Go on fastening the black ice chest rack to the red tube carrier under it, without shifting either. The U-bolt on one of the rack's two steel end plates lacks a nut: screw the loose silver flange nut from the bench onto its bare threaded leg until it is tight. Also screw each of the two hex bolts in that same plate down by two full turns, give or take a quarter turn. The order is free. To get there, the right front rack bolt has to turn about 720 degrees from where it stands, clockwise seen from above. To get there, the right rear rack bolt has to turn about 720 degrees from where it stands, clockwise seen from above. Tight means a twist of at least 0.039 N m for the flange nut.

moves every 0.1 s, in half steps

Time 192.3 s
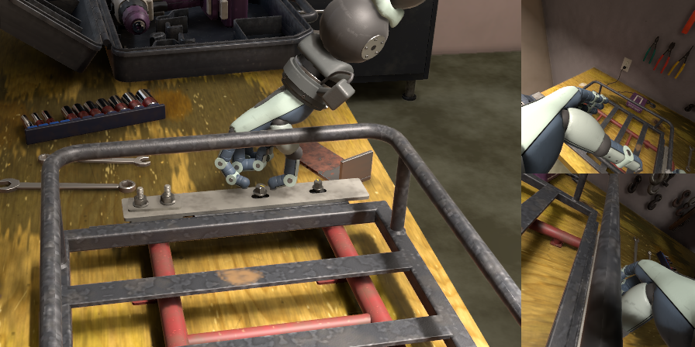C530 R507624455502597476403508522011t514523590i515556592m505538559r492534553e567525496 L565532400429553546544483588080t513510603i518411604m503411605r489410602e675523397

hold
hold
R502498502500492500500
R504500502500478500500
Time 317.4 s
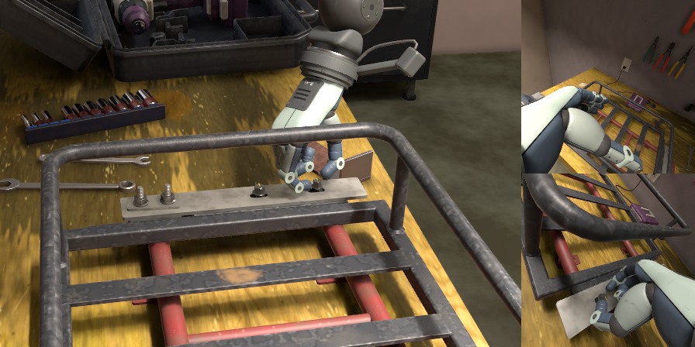C530 R523624459519598491424508435009t514524590i515555592m505537562r492534556e556520517 L565531400429553546544483588080t513510603i518411604m503411605r489410602e675523397

R500498502500468502500
R500500502500466500500
R500498502500466500500
R502498502500466500500
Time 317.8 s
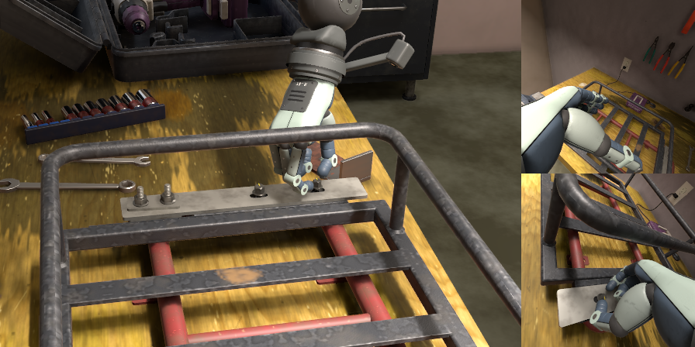C530 R523624459520598496445508417009t514524590i515555592m505537562r492534556e553522520 L565532400429553546544483588080t513510603i518411604m503411605r489410602e675523397

R502500502500466500500
R502500502500466500500
R502498502500466500500
R502498502500466500500
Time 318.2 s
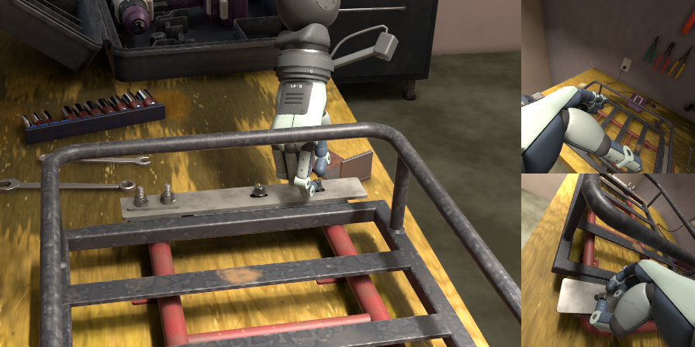C530 R523624459520598502469508405009t514524590i515555592m505537562r492534556e550525520 L565532400429553546544483588080t513510603i518411604m503411605r489410602e675523397

R502498502500466500500
R502500502500468500500
R502500500500468500500
R502500500500472500500
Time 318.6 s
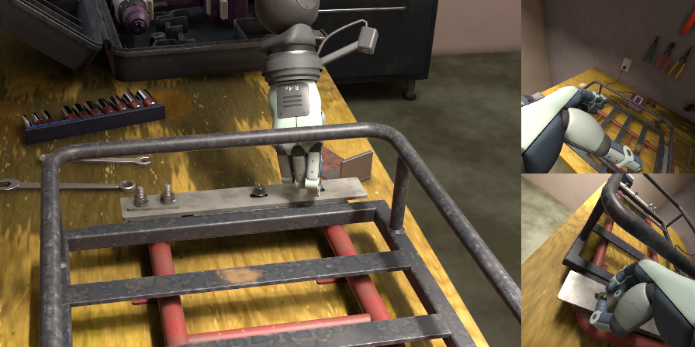C530 R523624459519598507494509401009t514524590i515555592m505537562r492534556e548528520 L565531400429553546544483588080t513510603i518411604m503411605r489410602e675523397

R502498500500480500500
R502498502500488500500
hold
hold
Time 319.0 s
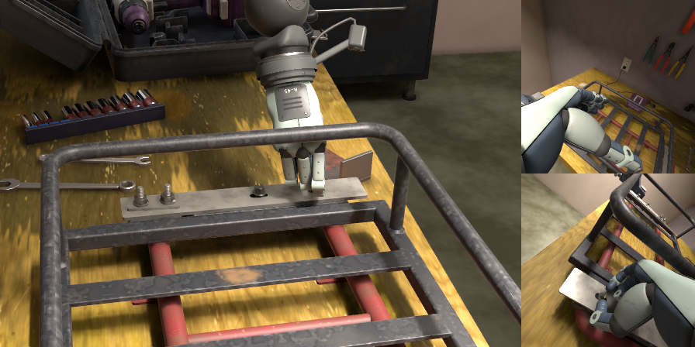C530 R523624459518598509504509400009t514524590i515555592m505537562r492534556e547530519 L565532400429553546544483588080t513510603i518411604m503411605r489410602e675523397

Ri500498500
Rt500504501i500495500
R502498500
Rt500504500i500495500
Ri500495500
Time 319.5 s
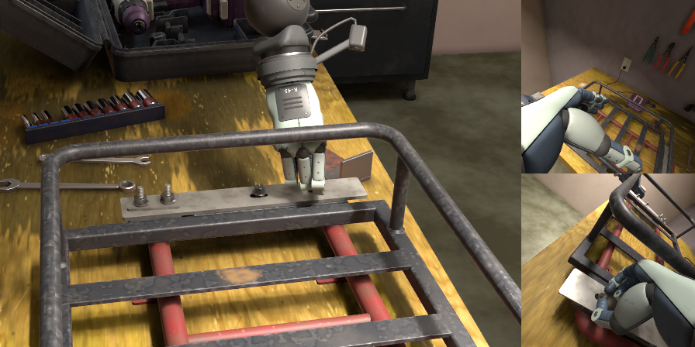C530 R523624459518598509504509400003t514528591i515550592m505537562r492534556e547530519 L565531400429553546544483588080t513510603i518411604m503411605r489410602e675523397

Ri500495500
Rt500502500
Rt500503500i500500499
Rt500504500
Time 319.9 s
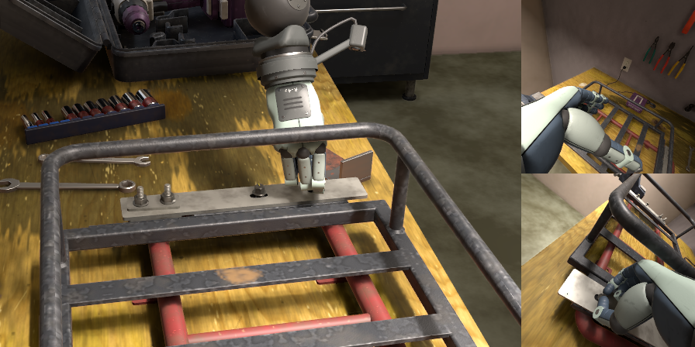C530 R523624459518598509504509400000t514530591i515548592m505537562r492534556e547530519 L565532400429553546544483588080t513510603i518411604m503411605r489410602e675523397

Rt501503498i501494497r500500499
Rm500500499r500500498
Rm500500498
Rt500504498i501493497m500500498r500500498
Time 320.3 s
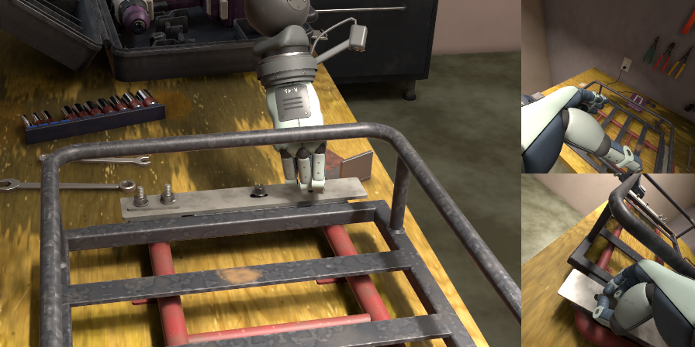C530 R523624459518598509504509400000t515530590i515547592m505537561r492534554e547530519 L565532400429553546544483588080t513510603i518411604m503411605r489410602e675523397

Rt500505497m500500498
Rt501507497i502493496m500500498r500501498
Ri502492496
Rt501508496i502491495
Rm500500499
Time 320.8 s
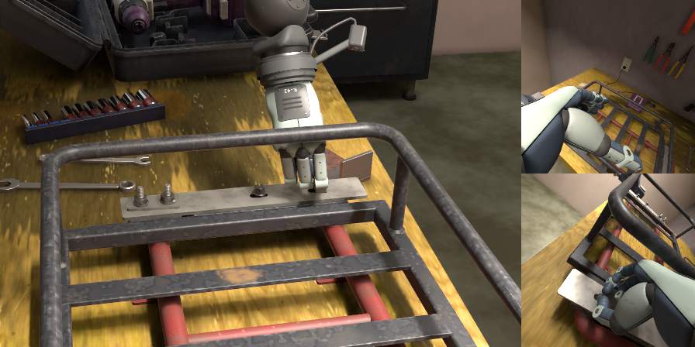C530 R523624459518598509504509400000t515530591i518547592m505537559r492535552e547530519 L565532400429553546544483588080t513510603i518411604m503411605r489410602e675523397

Rt501509495i500490494
Rr500500499
Rt502510494i499489493m500500499
Rt503512494i502488493
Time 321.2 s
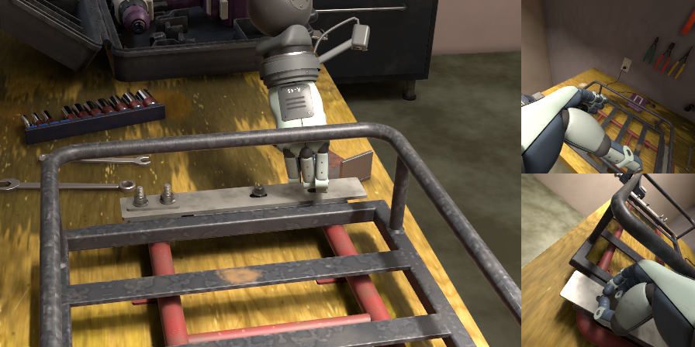C530 R524624459518598509504509400000t513530590i516546592m505537558r492535551e547530519 L566531400429553546544483588080t513510603i518411604m503411605r489410602e675523397

Rt502507497i501493496
Rt500501499i499499499m500500501
Rt499499500i499501500
Rt500499500
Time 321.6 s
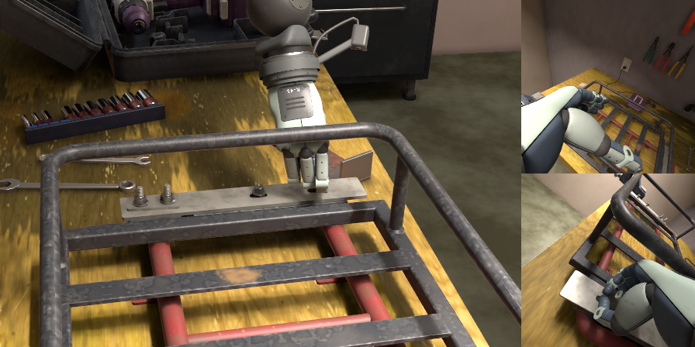C530 R524624459518598509504509400000t513530590i516547593m505537558r492535551e547530519 L565531400429553546544483588080t513510603i518411604m503411605r489410602e675523397

Rt500498500i500502500
Rt500498500i500502500
Rt500495500i499505500
Rt500495500i498508499m500500502r500500502
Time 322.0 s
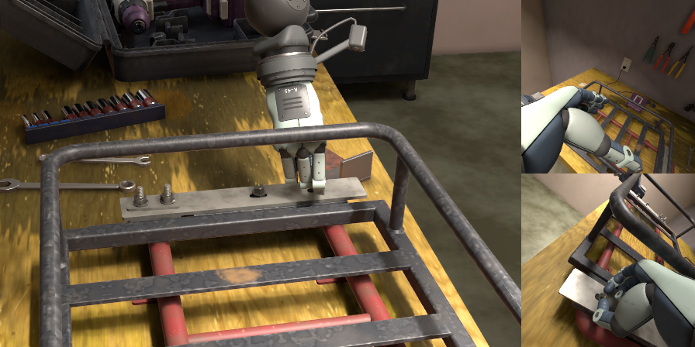C530 R523624459518598509504509400005t513526590i515551593m505537558r492535551e547530519 L565532400429553546544483588080t513510603i518411604m503411605r489410602e675523397

Rt501497500m500500503r500499503
Ri499503499m500500503r500499503
Ri500499500r500499502
Rt501500500m500500501r500500502
Ri500499500m500500501r500500501
hold
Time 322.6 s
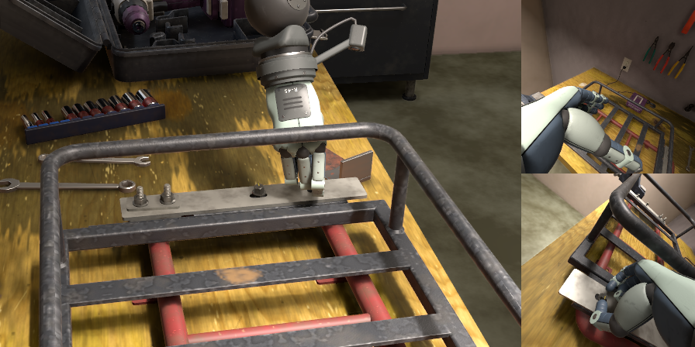C530 R523624459518598509504509400009t514524590i514555592m505536562r492534555e547530519 L565531400429553546544483588080t513510603i518411604m503411605r489410602e675523397

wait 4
R500500502t500502500i500497500
Rt500504500i501495500
Rt500504500i501495500
R500498502t500503500i501495500
Rt500502500i500495500
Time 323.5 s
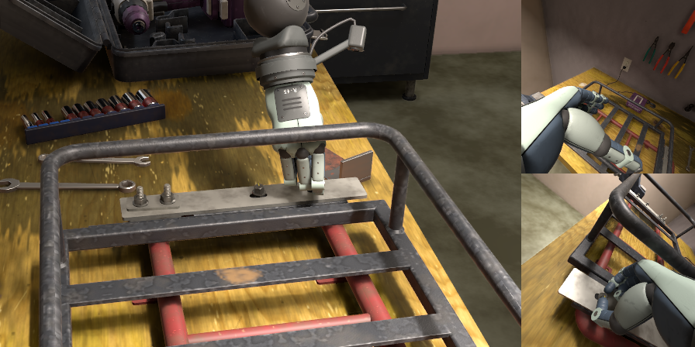C530 R523624459518598509504509400003t515528590i515550592m505536562r492534555e547530519 L565531400429553546544483588080t513510603i518411604m503411605r489410602e675523397

Ri500495500
Rt500503500i500500499
Rt500503500i500501499
Rt500504500
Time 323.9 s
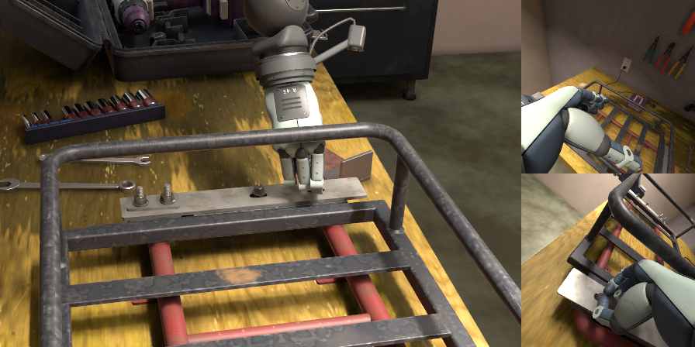C530 R523624459518598509504509400000t515530590i515548592m505536562r492534555e547530519 L565532400429553546544483588080t513510603i518411604m503411605r489410602e675523397

Rt500503498i501494498m500500499
Rt500502498m500500498r500500499
Rr500500498
R502500502t501503498i501494497
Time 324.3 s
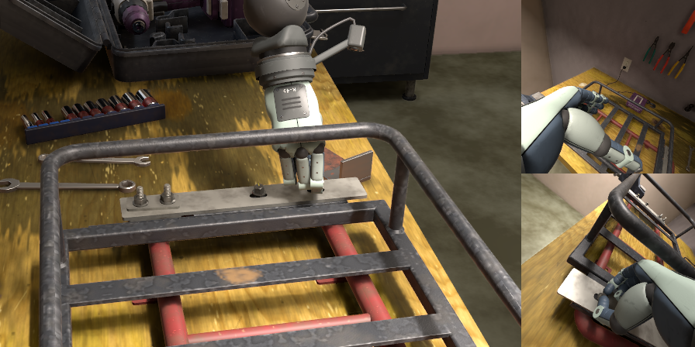C530 R523624459518598509504509400000t515530590i516547592m505537561r492534554e547530519 L565532400429553546544483588080t513510603i518411604m503411605r489410602e675523397

Rt501505497m500500499
Rt501506497i501493497m500500499r500500499
Rt501507497m500500498
Ri502492496r500501499
Rt501508496
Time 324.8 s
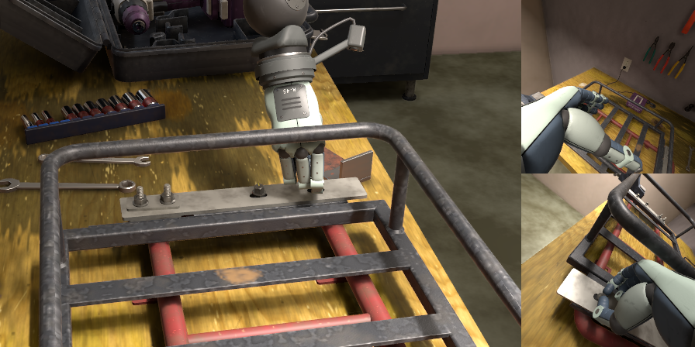C530 R523624459518598509504509400000t515530590i516547592m505537559r492534552e547530519 L565532400429553546544483588080t513510603i518411604m503411605r489410602e675523397

Ri502491495r500500499
Rt501509495i501490494r500500499
hold
R502500504500504500500t501511494i499489493m500500499
